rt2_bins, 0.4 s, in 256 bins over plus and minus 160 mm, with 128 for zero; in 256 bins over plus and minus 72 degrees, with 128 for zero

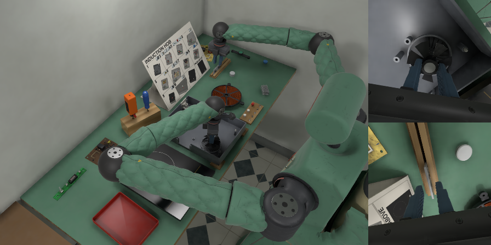R 835 -506 80, 0 0 -100, -99 -11 0, 23. L 535 -52 68, -1 0 -100, -59 80 1, 29. Base. Camera 1 787 1289, 42 -51 -75, -76 -64 0

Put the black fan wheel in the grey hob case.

0 128 128 128 128 128 128 202 128 128 126 128 128 128 211 128 128 128
